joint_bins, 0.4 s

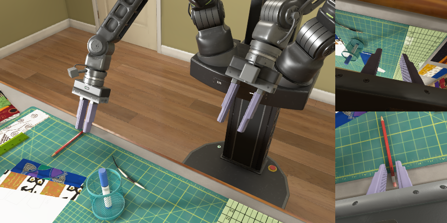R joints -21 39 -51 104 64 22 106, 620 -350 21, 51 1 -86, 1 -100 0, 22. L joints -28 8 -10 114 -36 35 35, 565 111 208, 53 -9 -84, 8 99 -6, 42. Torso joints 595. Camera 1122 276 683, -67 -41 -62, -53 85 0

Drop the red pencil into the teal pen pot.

128 128 128 128 128 128 128 0 128 128 128 128 128 128 128 97 128
